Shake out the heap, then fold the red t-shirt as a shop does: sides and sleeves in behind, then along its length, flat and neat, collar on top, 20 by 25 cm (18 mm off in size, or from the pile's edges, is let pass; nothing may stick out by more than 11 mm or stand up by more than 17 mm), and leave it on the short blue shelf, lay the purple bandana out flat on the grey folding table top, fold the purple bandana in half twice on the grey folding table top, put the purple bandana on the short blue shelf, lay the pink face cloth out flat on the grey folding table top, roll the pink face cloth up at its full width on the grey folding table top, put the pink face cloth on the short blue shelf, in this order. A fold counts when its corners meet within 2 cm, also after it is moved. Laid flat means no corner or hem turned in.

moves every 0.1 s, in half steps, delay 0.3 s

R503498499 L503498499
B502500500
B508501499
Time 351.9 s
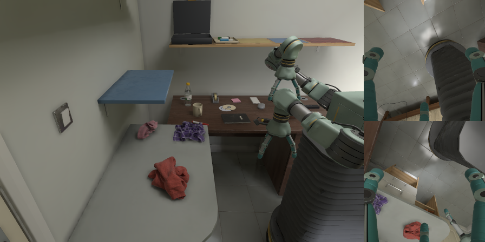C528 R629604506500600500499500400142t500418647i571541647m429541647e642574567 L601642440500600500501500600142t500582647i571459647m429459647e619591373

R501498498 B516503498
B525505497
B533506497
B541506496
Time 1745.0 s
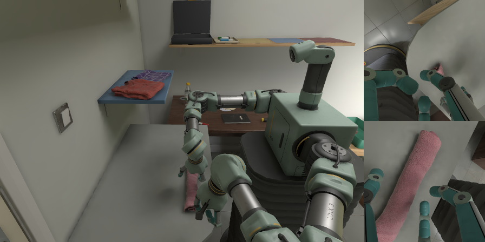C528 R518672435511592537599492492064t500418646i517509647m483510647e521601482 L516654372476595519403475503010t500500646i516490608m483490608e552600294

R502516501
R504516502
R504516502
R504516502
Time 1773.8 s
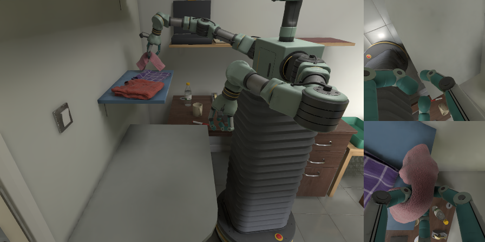C528 R450575628467592521532490594026t500476647i516510647m483510647e539531606 L534609436473595515404475487010t500500646i516490608m483490608e583556365

R503520499
R503520499
R504518497
R504516497
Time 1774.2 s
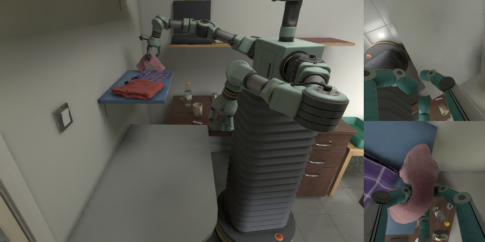C528 R449579628467592521532491594026t500476647i516510647m483510647e539532606 L534609436473595515404475487010t500500646i516490608m483490608e583556365

R504512497
hold
hold
hold
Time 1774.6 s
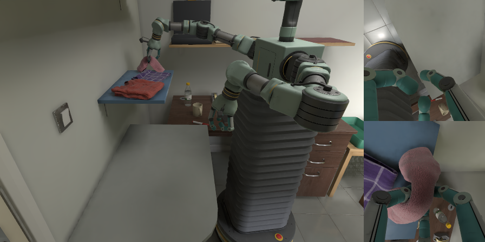C528 R449582628467592520532491594026t500476647i516510647m483510647e539534608 L534609436473595515404475487010t500500646i516490608m483490608e583556365

hold
hold
R507496499
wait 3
R507492499
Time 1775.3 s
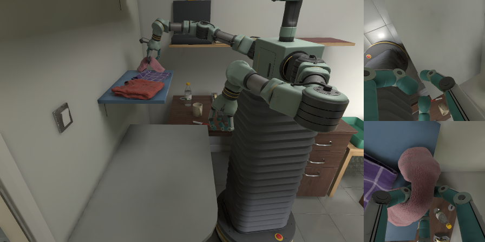C528 R449583628467592520532491594026t500476647i516510647m483510647e539535608 L534609436473595515404475487010t500500646i516490608m483490608e583556365

R510486499
R514478496500502500500
R520472493
R524470490498504499500
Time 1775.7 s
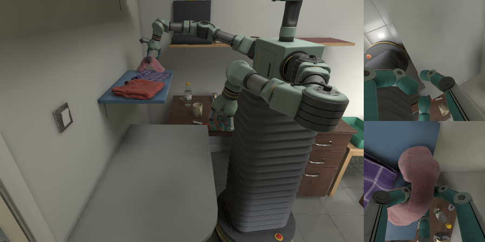C528 R449583628467592520532491594026t500476647i516510647m483510647e540535608 L534609436473595515404475487010t500500646i516490608m483490608e583556365

R528472490
R529476489498504499500
R532482488
R533486486501504498500
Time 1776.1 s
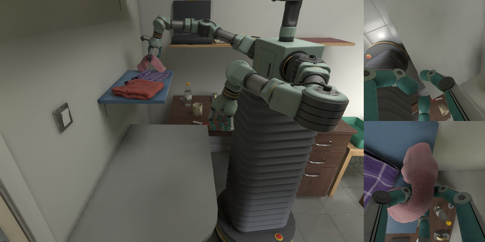C528 R451579628467592521533491594026t500476647i516510647m483510647e542532610 L534609436473595515404475487010t500500646i516490608m483490608e583556365

R535488485500504500500
R535490485500504500500
R537492486500504500500
R536496488500504500500
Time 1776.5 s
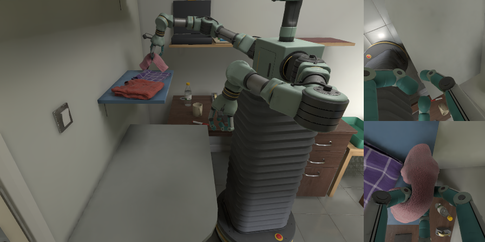C528 R457576626468592521535491593026t500476647i516510647m483510647e546529613 L534609436473595515404475487010t500500646i516490608m483490608e583556365

R536498488500504500500
R536498488
R534498487500504500500
R536500488
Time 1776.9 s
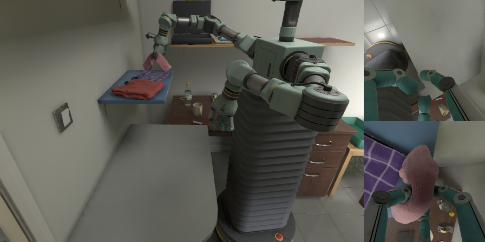C528 R462575624468592522538491592026t500476647i516510647m483510647e551527618 L534609436473595515404475487010t500500646i516490608m483490608e583556365

R536500488
R536502488500502500500
R536504488498504499500
R535506490
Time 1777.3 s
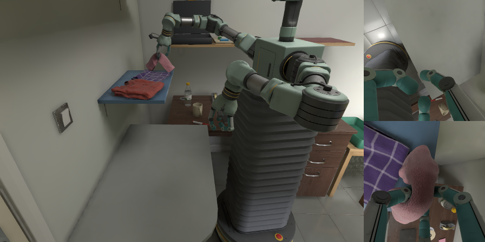C528 R467576622469592522539491591026t500476647i517510647m483510647e555527621 L534609436473595515404475487010t500500646i516490608m483490608e583556365

R534508491
R533512490
R531514489500502500500
R528518490
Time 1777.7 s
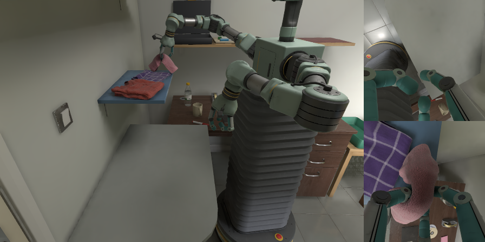C528 R473577620469592522541492591026t500476647i517510647m483510647e559527625 L534609436473595515404475487010t500500646i516490608m483490608e582556365

R527520492
R527520492
R529520493e508522514
R529520493500502500500e507522513
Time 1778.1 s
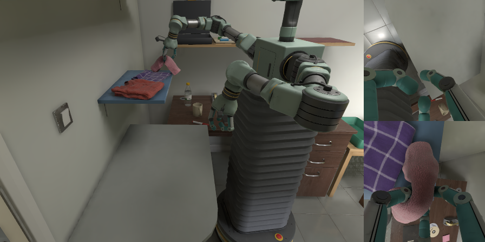C528 R478580618469592523542492590026t500476647i517510647m483510647e562529628 L534609436473595515404475487010t500500646i516490608m483490608e582556365

R528522495
R526522494
R526520494
R526520494
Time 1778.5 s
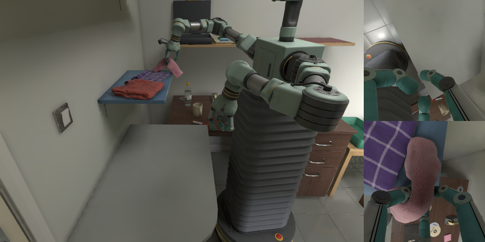C528 R482584617470592523542491590026t500476647i517510647m483510647e565532631 L534609436473595515404475487010t500500646i516490608m483490608e582556365

R528522495
R525524496
R525524496
R523524495
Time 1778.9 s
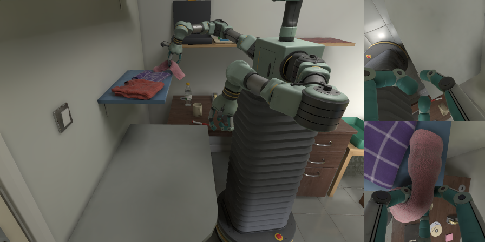C528 R486588616470592523543492590026t500476647i517510647m483510647e568535633 L534609436473595515404475487010t500500646i516490608m483490608e582556365

R523524496
R518522496
R515516497
R509508496
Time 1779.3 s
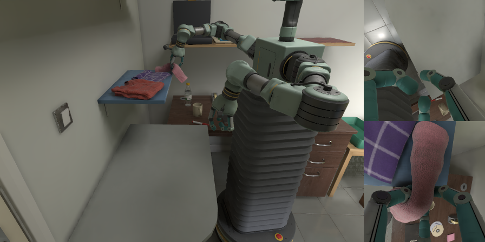C528 R489592616470592523543492590026t500476647i517510647m483510647e570537635 L534609436473595515404475487010t500500646i516490608m483490608e582556365

hold
R503498499
hold
hold
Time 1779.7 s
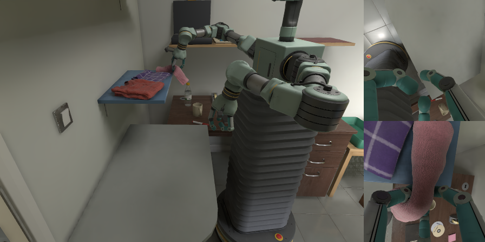C528 R491596615470592523543492590026t500476647i517510647m483510647e571539636 L534609436473595515404475487010t500500646i516490608m483490608e582556365

hold
hold
R501496498
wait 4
R499498502
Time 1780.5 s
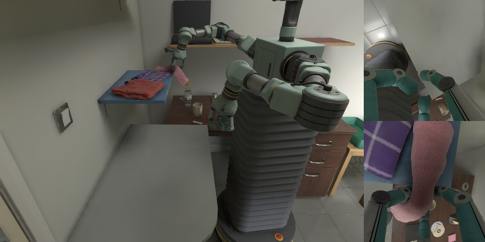C528 R491596615470592523543492590026t500476647i517510647m483510647e571539636 L534609436473595515404475487010t500500646i516490608m483490608e582556365

R495498502
R486498504
R482496504
R479496505502498501500
R479496505
R477496504
